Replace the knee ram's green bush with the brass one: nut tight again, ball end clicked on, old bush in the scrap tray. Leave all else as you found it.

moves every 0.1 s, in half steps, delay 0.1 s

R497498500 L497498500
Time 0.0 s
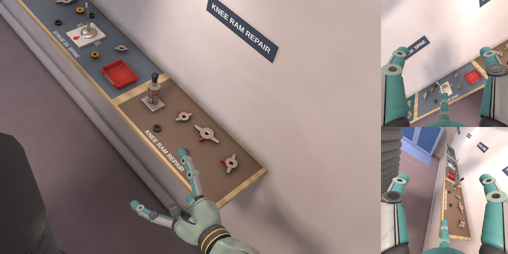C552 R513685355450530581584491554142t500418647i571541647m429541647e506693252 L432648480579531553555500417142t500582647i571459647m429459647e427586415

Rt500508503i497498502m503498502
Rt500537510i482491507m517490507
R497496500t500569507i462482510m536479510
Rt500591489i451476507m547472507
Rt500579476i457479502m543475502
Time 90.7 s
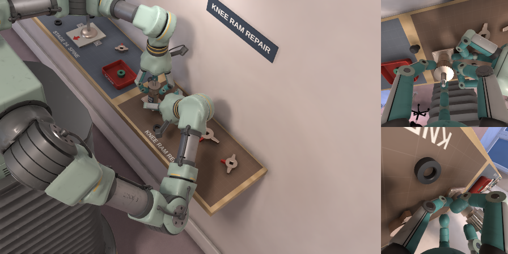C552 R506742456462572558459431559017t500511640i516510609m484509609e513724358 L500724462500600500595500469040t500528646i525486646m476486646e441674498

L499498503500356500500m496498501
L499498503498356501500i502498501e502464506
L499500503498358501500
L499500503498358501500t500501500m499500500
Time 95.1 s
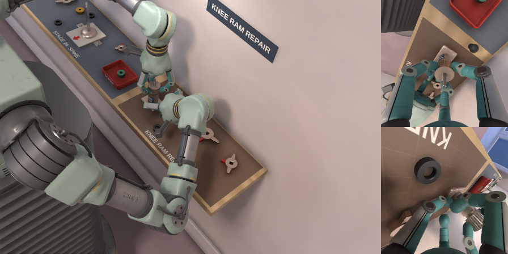C552 R506742456462572558459431559017t500511640i516510609m484509609e513724358 L500725463500600500495500600032t500523645i521489646m479488646e441659500

L500500500500644500500e498554496
L500500500500644500500
L500500500500644500500
L500498500500644500500
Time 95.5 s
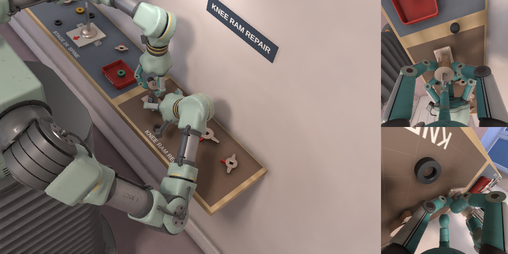C552 R506742456462572558459431559017t500511640i516510609m484509609e513724358 L500725463500600500573500568032t500523645i521489646m479488646e441668500

L500498500500642500500
L500500500500642500500
L500500500500642500500t500488495i482509492m518508492
L498498501500644500500t500496499i494503498m507503498e500550485
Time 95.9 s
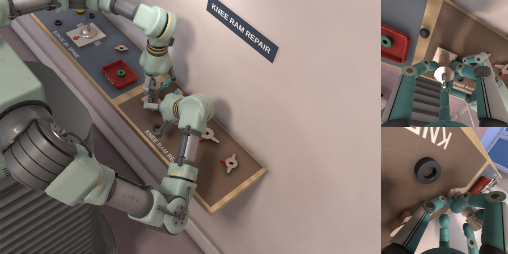C552 R506742456462572558459431559017t500511640i516510609m484509609e513724358 L500725463500600500599500488032t500523645i521489646m479488646e441675498

L498498501500628500500t500501500i501500500m499500500
L498500501500548500500t500502500i502499500m498499500
L500500500500454500500t500503500i502498500m497498500
L501500502500386500500t500504500i503498500m497498500
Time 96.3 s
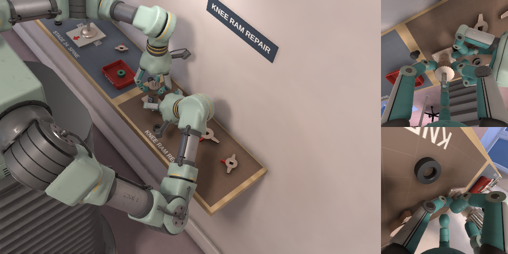C552 R506742456462572558459431559017t500511640i516510609m484509609e513724358 L500725463500600500577500436036t500526646i523488646m477487646e441679497

L499500503500362500500t500507500i506496500m495497500
L499498503500358500500m495497500
L499498503500356500500t500504501e499464509
L501498502497356499500
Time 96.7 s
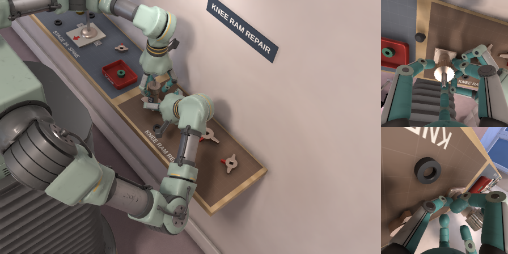C552 R506742456462572558459431559017t500511640i516510609m484509609e513724358 L500724463500600500597500523050t500533646i529484646m472484646e441670499

L501500502497356499500i500499500
L501498502500358500500
L498500501500358500500
L498500501500358500500
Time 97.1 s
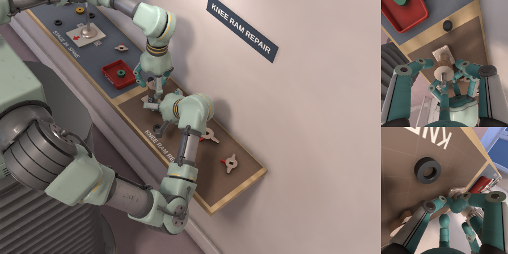C552 R506742456462572558459431559017t500511640i516510609m484509609e513724358 L500725463500600500555500584051t500533647i529483646m471484646e441663500

L498500501498358501500t500501500
L499498503498358501500
L501498502498358501500
L501498502500356500500
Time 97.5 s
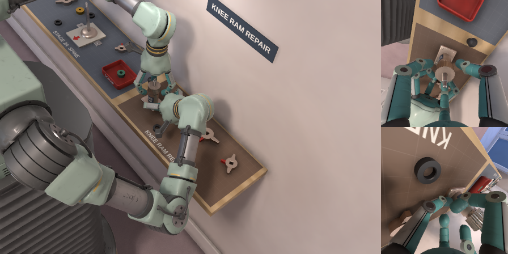C552 R506742456462572558459431559017t500511640i516510609m484509609e513724358 L500725463500600500472500596052t500534647i529483646m471483646e442655500

L500500500500356500500
L500500500498356501500
L498500501498358501500
L499498503498358501500
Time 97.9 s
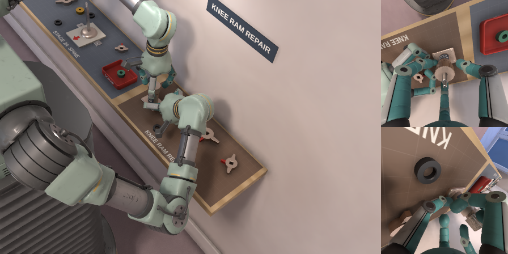C552 R506742456462572558459431559017t500511640i516510609m484509609e513724358 L500725462500600500409500541052t500534647i529483646m471483646e443647499

L499498503500358500500
L501498502500358500500
L500498500500358500500
L501498502500358500500
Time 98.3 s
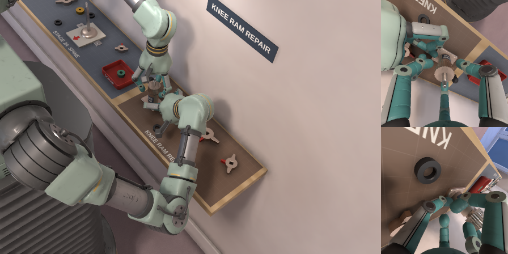C552 R506742456462572558459431559017t500511640i516510609m484509609e513724358 L500725463500600500410500457052t500534647i529483646m471483646e444638495

L499500503498356501500t500496500i497502500m503501500
L499500503498358501500t500488500i490506500m510505500
L499500503500366500500t500493500i495503500m505503500
L500498500500406500500t500494498i492504498m507504498
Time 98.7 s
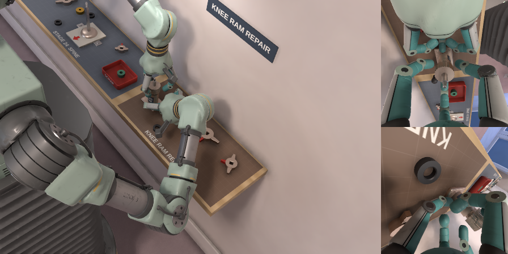C552 R506742456462572558459431559017t500511640i516510609m484509609e513724358 L500725463500600499474499403040t500527647i524486647m476486646e446630490

L500498500500452500500t500488495i485509493m515509493
Lt500481492i477513488m523514488
L499498503500498500500t500485494i480511490m521513490
L499498503t500489496i484508493m516510493
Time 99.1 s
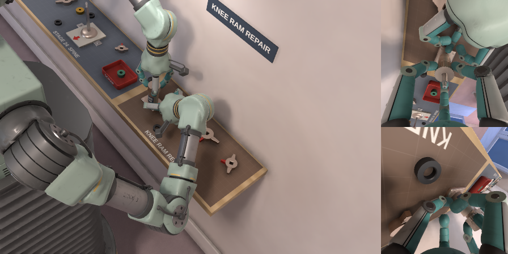C552 R506742456462572558459431559017t500511640i516510609m484509609e513724358 L500725463500600500505500400032t500523645i521489645m479487646e447628489

L499498503500508500500
L499498503500546500500i485507493m515510493
L498500501500590500500t500490496m515509493
L498500501500622500500i486507494
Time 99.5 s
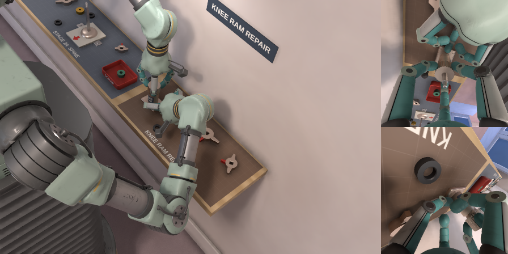C552 R506742456462572558459431559017t500511640i516510609m484509609e513724358 L500725463500600500473500404032t500524646i521488646m478488646e446630491

L499500503500634500500i487507494m514508493
L499500503500636500500i486507494m515509493
L499500503500638500500t500488495i484508492m517510492
L499500503500638500500t500487494i482509491m519511490
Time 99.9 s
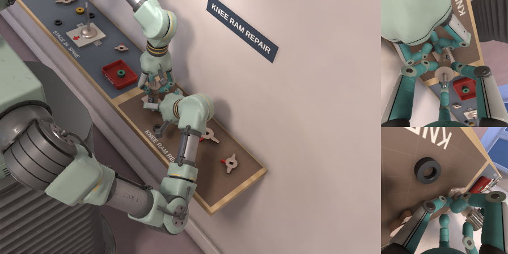C552 R506742456462572558459431559017t500511640i516510609m484509609e513724358 L500725463500600500416500446032t500524646i521488646m478488646e444639496

L499500503500638500500t500486494i481510491m520511490
L499500503500636500500
L499498503499636498500
L499498503500636500500
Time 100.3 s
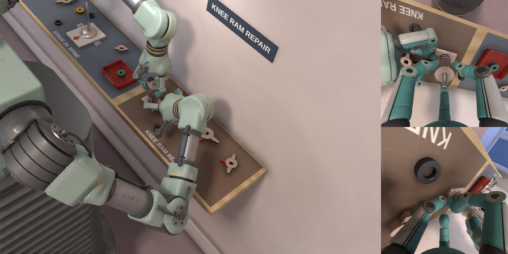C552 R506742456462572558459431559017t500511640i516510609m484509609e513724358 L500725463500600500406500535032t500523646i521488646m479488646e443647499

L499500503500638500500t500483493i478512488m523513487
L501500502500638500500t500475487i468518478m533519478
L501502502500636500500t500474486i467518477m534520476
L500502500500636500500
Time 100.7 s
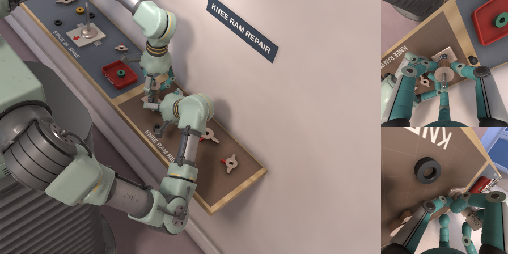C552 R506742456462572558459431559017t500511640i516510609m484509609e513724358 L500725463500600500463500593031t500523645i520489646m479488646e442655500

L500504500500634500500m533519477
L500504500500614500500t500476487i468517478m532518478
L500506500500592500500
L500506500500576500500
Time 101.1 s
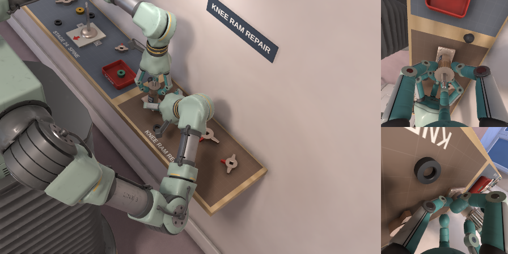C552 R506742456462572558459431559017t500511640i516510609m484509609e513724358 L500725463500600500523500597031t500523645i520489645m479488646e441661500

L500508500500570500500t500475487m533519477
L500508500500568500500
L500508500500568500500i467517477
L500508500498570501500e498534496
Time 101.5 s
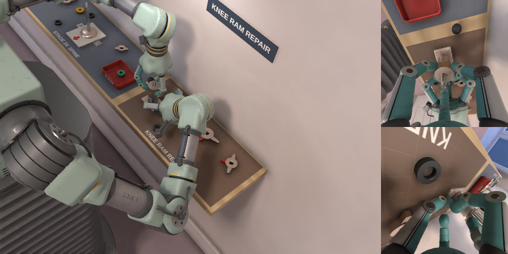C552 R506742456462572558459431559017t500511640i516510609m484509609e513724358 L500725463501600500561499579031t500522645i520488645m479488645e441665500

L498508501498570501500e498534496
L498508501500568500500i467518477m534519476e497534497
L499508498500568500500
L499508498500568500500
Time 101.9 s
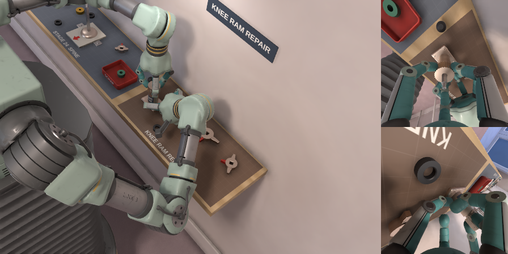C552 R506742456462572558459431559017t500511640i516510609m484509609e513724358 L500725463501600500588499548031t500523645i519488645m478489646e440669500

L499508498501570502500
L499508498500570500500t500475486i469520477m536516475
L499508498500570500500
L498508496498570501500i472522478m538514475
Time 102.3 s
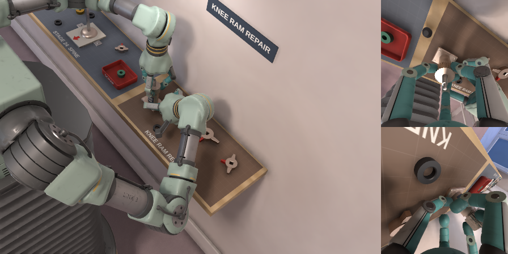C552 R506742456462572558459431559017t500511640i516510609m484509609e513724358 L500725464501600500600499503031t500522645i515485644m475491645e440673499

L498508494501568502500t500474486i473523478m540514474
L498508494501556502500t500473485i474525477m542513473
L500500500500494500500i475527478m544512473
L500498504i475530477m543509473
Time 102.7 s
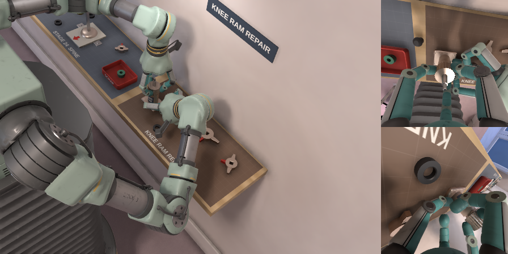C552 R506742456462572558459431559017t500511640i516510609m484509609e513724358 L500725463501600500598499480031t500522645i514482644m475494645e440675499

Lt499473485i476531476
hold
hold
L499500503500500500500t499473485i473531475m542510473
hold
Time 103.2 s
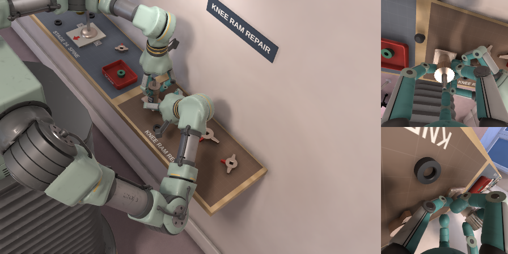C552 R506742456462572558459431559017t500511640i516510609m484509609e513724359 L500725463501600500600499491031t500523645i517485645m478491645e440674499

hold
Lt499473485i473532474m542508473
L499500503
hold
Lt499472485i473533474m543507473
Lt499472485
Lt499472484i473534473
L500500504t499485493i485519489m524504489
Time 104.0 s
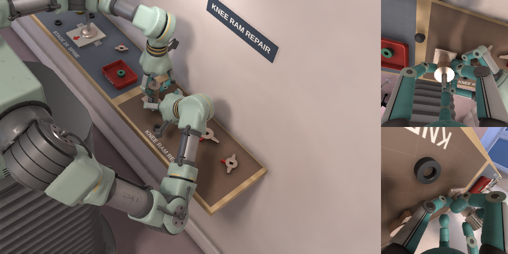C552 R506742456462572558459431559017t500511640i516510609m484509609e513724359 L500725463501600500600499491030t500523645i518485645m479490645e440674499

L501500506t500499500i499500500m500501500
L501500508t500501500i500499500m498500500
Lt500502500i502499500m498499500
L500488504t500503499i503500500m499499499
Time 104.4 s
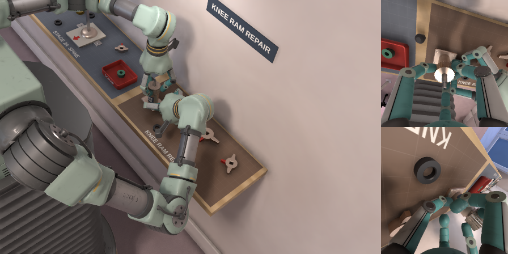C552 R506742456462572558459431559017t500511640i516510609m484509609e513724359 L501725463501600500600499491036t500525646i519483645m474490646e440674499

L499464503
L498442505499498498500i501499500
L496430510499494498500
L489438515499476492500i502500500m501500500
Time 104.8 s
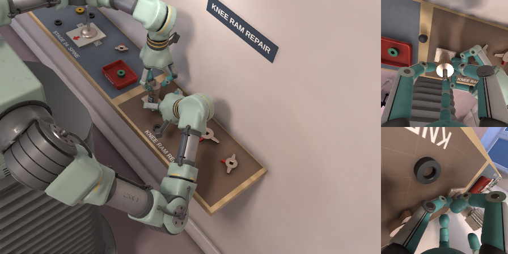C552 R506742456462572558459431559017t500511640i516510609m484509609e513724358 L500716465502600500600498493039t500527645i521483645m474489645e440667501

L484456520497448482500t500502501i504501501m500498501
L479478528496418469500i504501501m500497502
L474490537494396461500t500502501i504501501m500497501e426504551
L472502542494386459500t500502501m500498501e426508547
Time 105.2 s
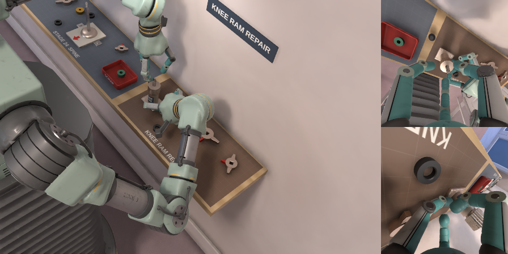C552 R506742456462572558459431559017t500511640i516510609m484509609e513724358 L498712469517599502593483533043t500529646i525484646m474486646e431663508

L470516543491382458500e431520538
L472538542486386462500
L472562542481392465500
L475572539479410472500m500499500
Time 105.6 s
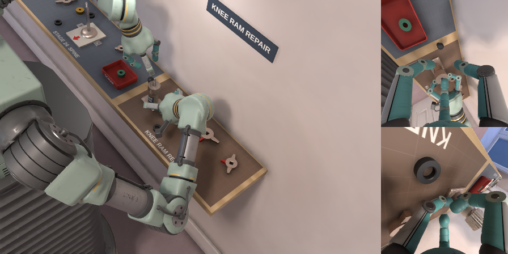C552 R506742456462572558459431559017t500511640i516510609m484509609e513724358 L493719477536592514537471588045t500530647i526485646m474485647e419668514

L480566530482432477500
L488544518487456486500
L495524509
hold
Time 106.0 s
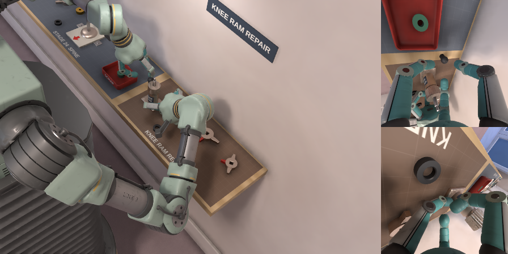C552 R506742456462572558459431559017t500511640i516510609m484509609e513724358 L491726481540590518512476596045t500530647i526485646m474485647e413676515

hold
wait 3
L503500501
hold
hold
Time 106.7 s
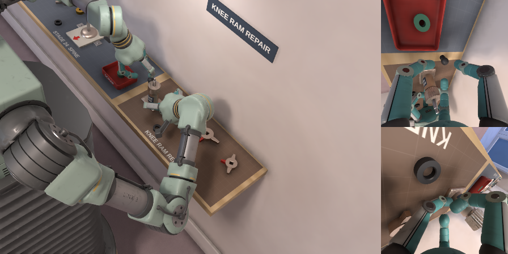C552 R506742456462572558459431559017t500511640i516510609m484509609e513724358 L491726481539590518511476596045t500530647i526485646m474485647e414676515

L500500500
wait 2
L510508504494500516500t500495500i496503500m504503500
L521516508485500532500
L533524512476500551500t500498500i499501500m501501500
L538528512473500559500t500494498i492504497m508504497
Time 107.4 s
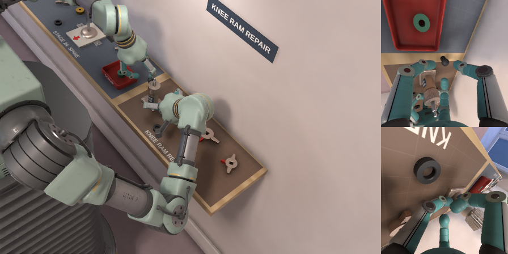C552 R506742456462572558459431559017t500511640i516510609m484509609e513724358 L493729482525596511515485598037t500526647i523487647m477487647e420673513

L533532510476500551500t500498499i497502499m503501499
L522538506484500533500t500491497i490506496m510506496
L509544505t500497501i499501501m501501501
L503546503498498505500t500491502i493504502m507504502
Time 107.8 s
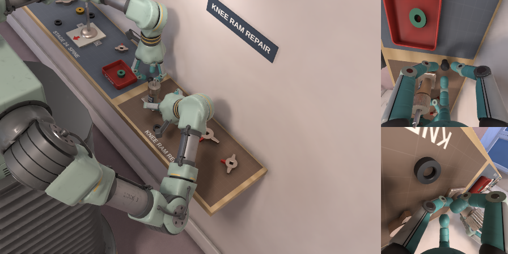C552 R506742456462572558459431559017t500511640i516510609m484509609e513724358 L497735483501600500516500599024t500521645i517490644m483490644e431673506

L501534502t500501501i500500501m500500501
L500520500500500500500t500491496i487507494m512507494
Lt500496500i497502500m503502500
Lt500493498i493504498m507504498
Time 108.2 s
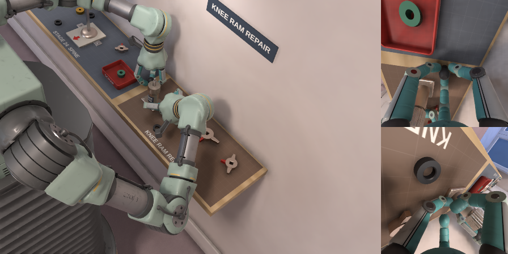C552 R506742456462572558459431559017t500511640i516510609m484509609e513724358 L497740483500600500516500599013t500516645i512493644m488493644e431676505

Lt500487494i486508492m515509492
Lt500481489i477514483m523514483
hold
hold
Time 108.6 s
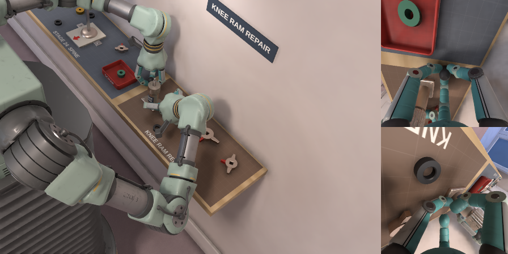C552 R506742456462572558459431559017t500511640i516510609m484509609e513724358 L497740483500600500516500599010t500514645i511493645m489494645e431676506

Li479513484m521512485
hold
hold
L501474502
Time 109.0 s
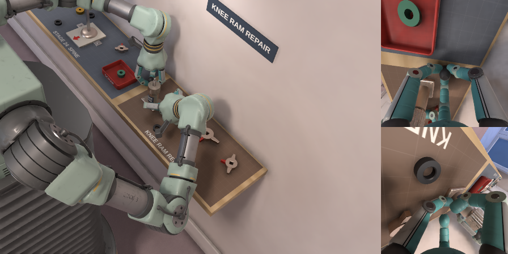C552 R506742456462572558459431559017t500511640i516510609m484509609e513724358 L497740483500600500516500599010t500514645i511493644m489494644e431676506

L500450500
L500424500501500497500
L499414494502500495500e498448512
L501396482506500484500e491444515
